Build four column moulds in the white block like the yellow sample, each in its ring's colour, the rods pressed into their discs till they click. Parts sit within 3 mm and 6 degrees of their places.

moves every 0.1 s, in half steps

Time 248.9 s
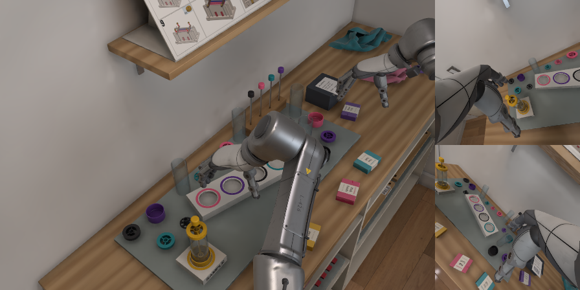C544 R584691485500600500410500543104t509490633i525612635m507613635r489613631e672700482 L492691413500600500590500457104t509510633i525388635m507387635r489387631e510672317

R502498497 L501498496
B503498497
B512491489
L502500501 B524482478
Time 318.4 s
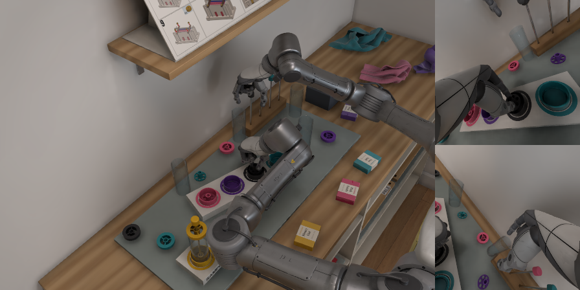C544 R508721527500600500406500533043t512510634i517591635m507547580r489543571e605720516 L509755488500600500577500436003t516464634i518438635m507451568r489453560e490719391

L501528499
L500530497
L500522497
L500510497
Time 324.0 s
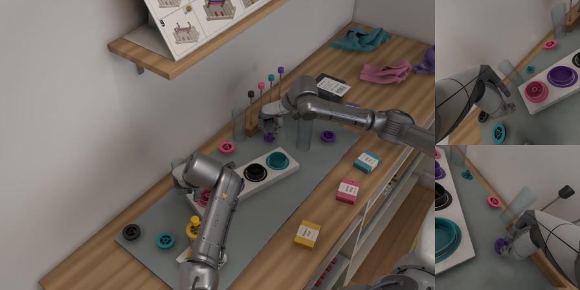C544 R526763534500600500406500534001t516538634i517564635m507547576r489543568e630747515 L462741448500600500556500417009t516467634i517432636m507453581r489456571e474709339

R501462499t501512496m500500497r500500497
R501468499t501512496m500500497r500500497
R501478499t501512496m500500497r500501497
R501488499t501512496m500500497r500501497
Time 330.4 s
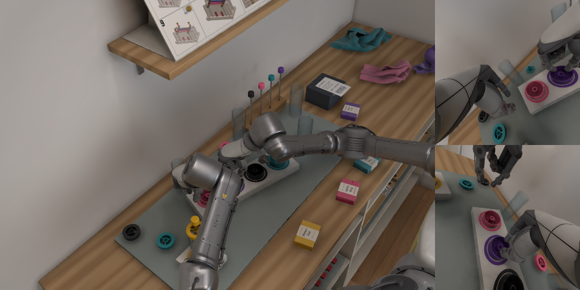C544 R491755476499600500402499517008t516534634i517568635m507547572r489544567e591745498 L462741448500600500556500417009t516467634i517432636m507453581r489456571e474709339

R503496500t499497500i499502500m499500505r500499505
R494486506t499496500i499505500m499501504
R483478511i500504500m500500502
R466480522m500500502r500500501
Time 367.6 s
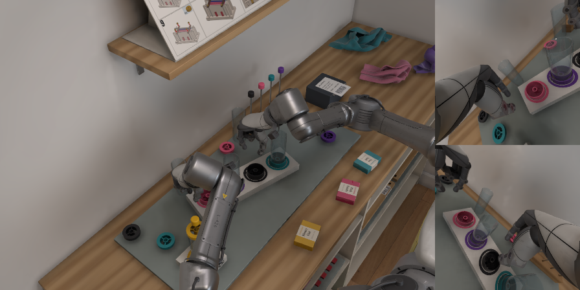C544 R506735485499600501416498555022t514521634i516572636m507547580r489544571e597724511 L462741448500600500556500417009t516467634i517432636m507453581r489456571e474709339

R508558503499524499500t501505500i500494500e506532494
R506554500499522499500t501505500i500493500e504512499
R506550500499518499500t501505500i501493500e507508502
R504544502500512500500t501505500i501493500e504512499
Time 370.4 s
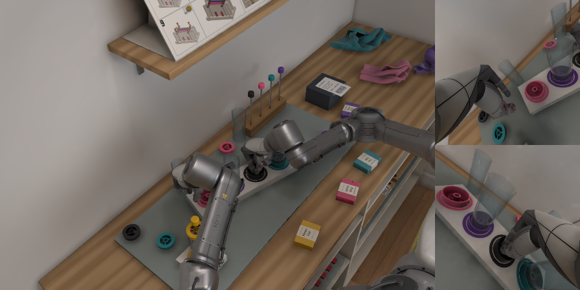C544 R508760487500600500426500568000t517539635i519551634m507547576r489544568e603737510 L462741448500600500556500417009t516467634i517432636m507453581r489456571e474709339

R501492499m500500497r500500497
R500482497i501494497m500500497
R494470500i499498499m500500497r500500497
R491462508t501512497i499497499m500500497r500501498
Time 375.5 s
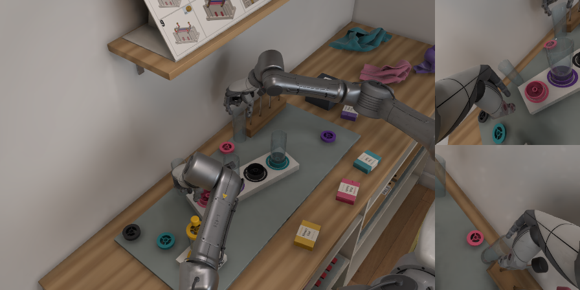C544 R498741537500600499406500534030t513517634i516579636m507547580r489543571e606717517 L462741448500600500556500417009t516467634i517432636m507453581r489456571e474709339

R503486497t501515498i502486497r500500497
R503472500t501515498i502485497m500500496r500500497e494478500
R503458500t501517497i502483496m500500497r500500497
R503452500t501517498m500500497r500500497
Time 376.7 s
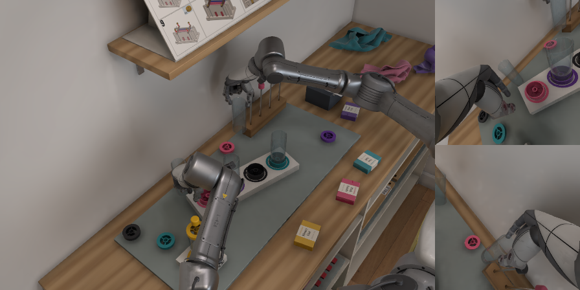C544 R498729537500600499406500534029t513518634i517578635m507548568r489545561e605709517 L462741448500600500556500417009t516467634i517432636m507453581r489456571e474709339

R511490465t501517497m500501499
R515486444t501517498i501484497
R519482427500498500500t501517498
R520478414t501517497
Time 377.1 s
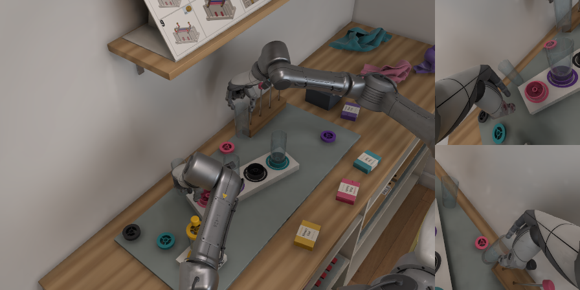C544 R501727526500600500406500534029t513518634i516578635m507549567r489547560e607711518 L462741448500600500556500417009t516467634i517432636m507453581r489456571e474709339

R522476404t501516497
R525478399t501516497
R525482399t501516497
R523488406t501516497
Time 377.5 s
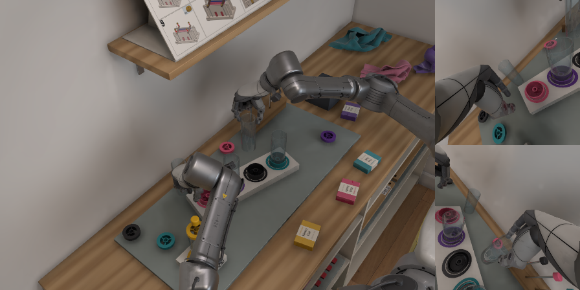C544 R505723505499600500406499534029t513518634i516578636m507549567r489547560e607711518 L462741448500600500556500417009t516467634i517432636m507453581r489456571e474709339

R520494414t501516497
R517502428t501516497
R514510442t501516497e490502496
R509516466t501516497e494504497
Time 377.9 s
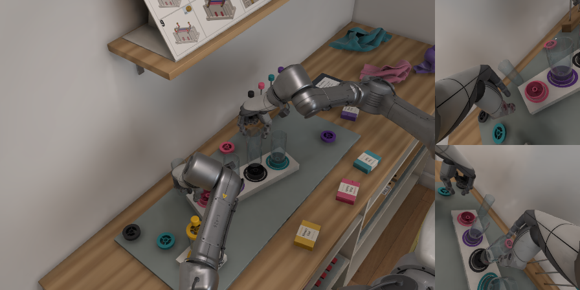C544 R509724489500600500406500534029t513518634i516578636m507549567r489547560e605712517 L462741448500600500556500417009t516467634i517432636m507453581r489456571e474709339

R506518486499500499500t501516497e497512497
R503514494t501516497
Rt500516497
R503500500t500516497
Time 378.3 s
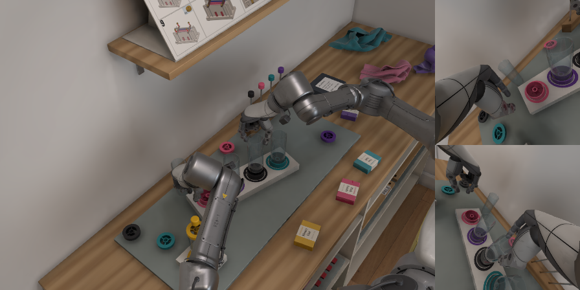C544 R509727488500600500406500534029t513518634i516578636m507549567r489547560e605714517 L462741448500600500556500417009t516467634i517432636m507453581r489456571e474709339

Rt500516497
Rt500516497
Rt500516497
Rt500516497
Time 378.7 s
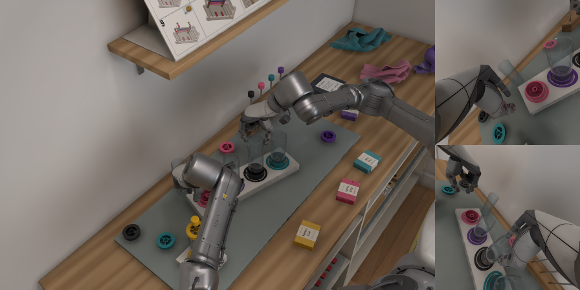C544 R509727488500600499406500534029t513518634i516578636m507549567r489547560e605714517 L462741448500600500556500417009t516467634i517432636m507453581r489456571e474709339

R503502500t500516497
R504508499t500516498
R504516499t500516498
R503520500t500516497
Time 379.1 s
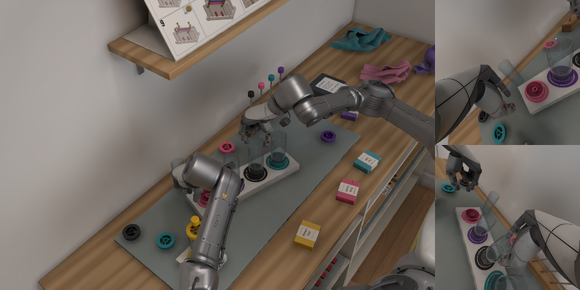C544 R509730488500600499406500534029t513518634i516578636m507549567r489547560e606715517 L462741448500600500556500417009t516467634i517432636m507453581r489456571e474709339

R503524500t500517497
R503524500t500517497
R503518497t500516497
R503510497t500516497
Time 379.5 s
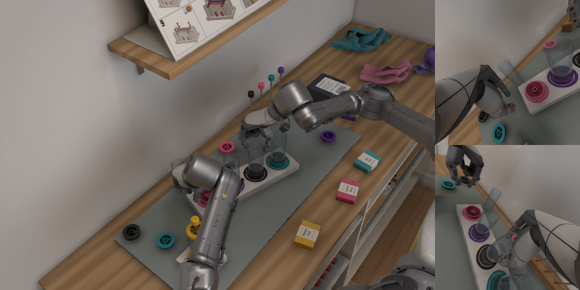C544 R509735488500600499406500534029t513518634i516578636m507549567r489547560e607719517 L462741448500600500556500417009t516467634i517432636m507453581r489456571e474709339

Rt500516497
Rt500516497
R503498500t500516497
Rt500516497
Rt500512498i502488497 L501496501t500502501i500498500
Rt500504500i501496500 L498488513500502500500t499505501i500495500
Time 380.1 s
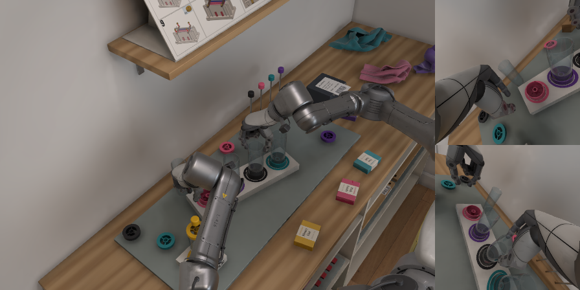C544 R509735488500600500406500534030t513518634i516578635m507549567r489547560e607719517 L461741449500600500556500417011t515469634i517431636m507453581r489456571e474709339

R503500500t500499500i500501500 L492480527t499508500i500491500
L485472542500502500500t498510500i499489500
R503496500i500501500 L482464553500504500500t498511500i499489500
R501482499t500499500i500501500 L477458566t498511500i499489500
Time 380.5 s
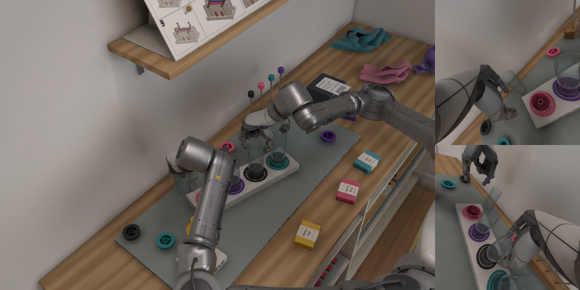C544 R509735488500600499406500534032t513516634i516580636m507549567r489547560e607719517 L458735459501600500554499416029t513481635i516418636m507453581r489456571e474706349

R506464500t500497500i500503500 L473458573501504501500t498510500i500490500
R518452510501502501500t499494500i500508500m500499504r500499503 L473464573501504501500t499507499
R535452522t499492500i500511500m500498507r500497506 L476476567500504503500
R556470538500504500500i500509500m500498508r500497507 L482496553e516490563
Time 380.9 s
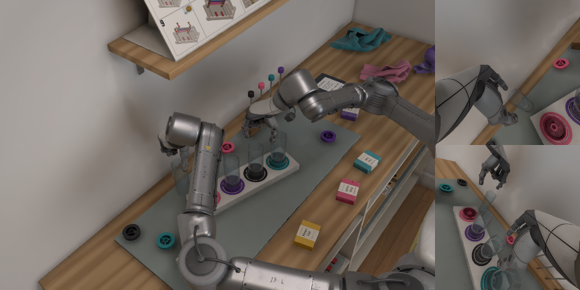C544 R514726491499600500406499535043t512509634i516590636m507547573r489545565e609714519 L451729474501600499551499414041t512489634i516410636m507453581r489456571e477702366

R574492551499506499500t500497500m500499507r500498507 L488512539501502501500e512500544
R582506557500506500500t500501500m500500505 L494520523
R582512557500506500500m500501504r500500503 L498522507
R581518555500508497500t500501500 L500514497501500501500
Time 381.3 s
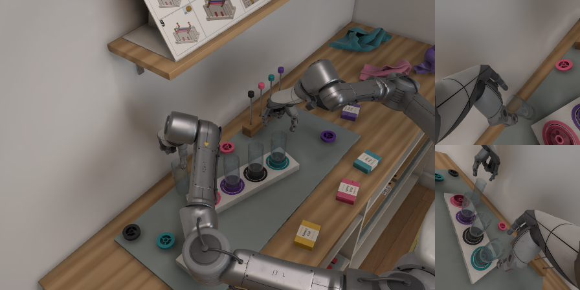C544 R531728504499600500408499539045t512509634i516593636m507547579r489543571e627716524 L450733478501600499551499414042t512489634i516409636m507453581r489456571e479702371

R579522554500508497500 L502506496
R579522554500506500500
R581522555500506500500
R581526555501506499500 L501498499
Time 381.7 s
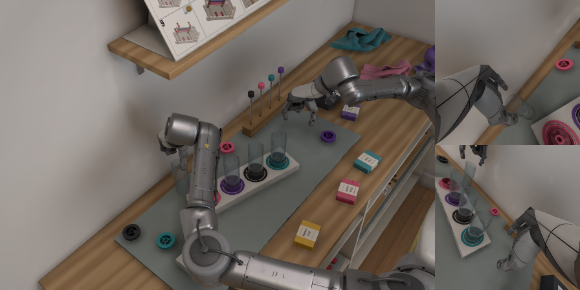C544 R549733516499600500410499544045t512509634i516593636m507547580r489543571e649717526 L450734478500600500551499414042t512489634i516409636m507453581r489456571e479703371

R578526553501506499500
R574524551499506499500
R568522548499506499500e582484485
R559518541501504499500
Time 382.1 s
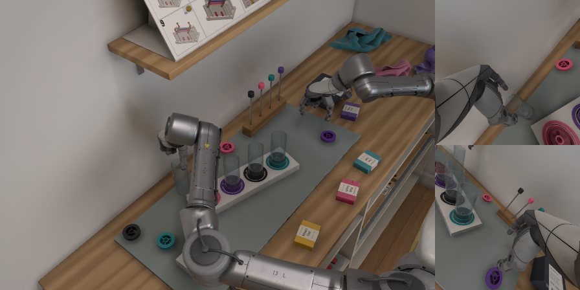C544 R564738528500600500412500548045t512509634i516593636m507547580r489543571e670715523 L450734478500600500551500414042t512489634i516409636m507453581r489456571e479703371

R549514531501504499500
R536512523
R527508516500502500500
R513502507
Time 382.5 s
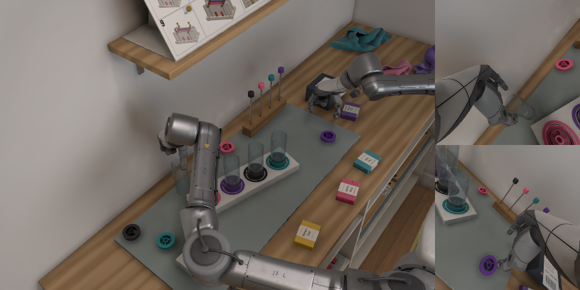C544 R571741533500600500413500549045t512509634i516593636m507547580r489543571e680712520 L450734478500600500551499414042t512489634i516409636m507453581r489456571e479703371

hold
R500498497
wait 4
R500496494 L500498494
hold
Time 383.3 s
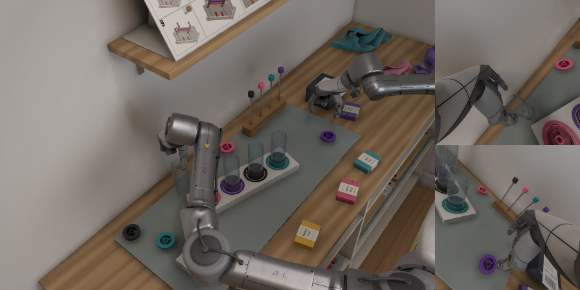C544 R571741533500600500413500549045t512509634i516593636m507547580r489543571e681712520 L450734478500600500551500414042t512489634i516409636m507453581r489456571e479703371

R499498496
L500498497
hold
L500504497t500497501i500502500
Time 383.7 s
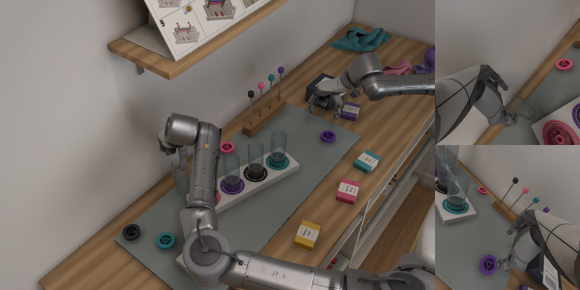C544 R571741533500600500413500549045t512509634i516593636m507547580r489543571e680712520 L450734478500600500551499414042t512489634i516409636m507453581r489456571e479703371

L500518494t501495501i500504500
L500528494t501496500
L500528497i500504500
L501520499i500505500
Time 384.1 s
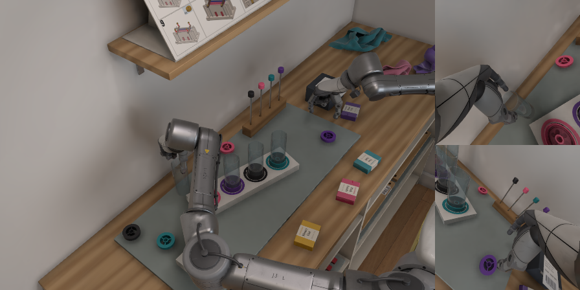C544 R571741533500600500413500549045t512509634i516593636m507547580r489543571e680712520 L450739478500600500551499414035t513484634i516414636m507453581r489456571e479706370

L502512496t500499500i500505500
L502504496t500498500i500506500
Lt500497500i500506500
Lt501497500i500506500
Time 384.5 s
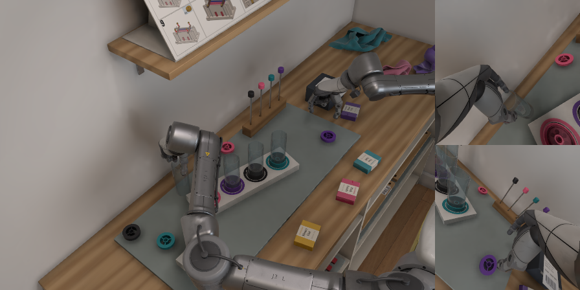C544 R571741533500600500413500549045t512509634i516593636m507547580r489543571e680712520 L450741478500600500551500414031t513483634i516420636m507453581r489456571e479707370

Lt500498500i500504499
L500492497t500492499i501509498m500500498r500500498
L500480497t501485498i502514497m500500496r500500497
L502466496t501483498i502515497r500500497
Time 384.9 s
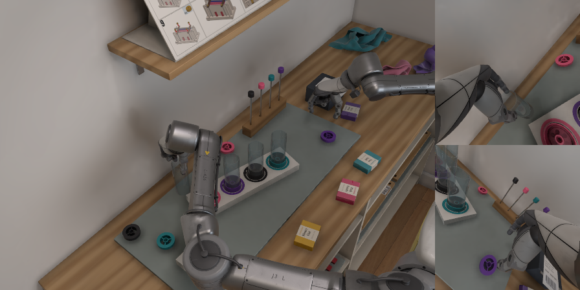C544 R571741533500600500413500549045t512509634i516593636m507547580r489543571e680712520 L450739478500600500550499414029t513483634i516422635m507453579r489456569e479706370

L502454496t501483497i502517496m500500497r500500497
L502454496t501483497m500500497r500500497
L500462497t501483497m500500497r500500497
L500476497t501484497m500500497r500499497
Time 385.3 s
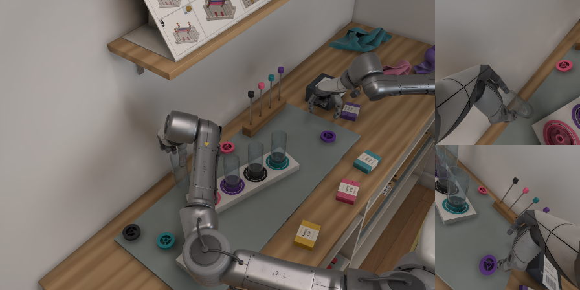C544 R571741533500600500413500549045t512509634i516593636m507547580r489543571e680712520 L450731478500600500551500414028t513482634i517422635m507453574r489456566e479702371

Lt501484497m500500497r500499497
Lt501484497m500500497r500499497
Lt501483498m500500497r500499497
Lt501483498m500500497
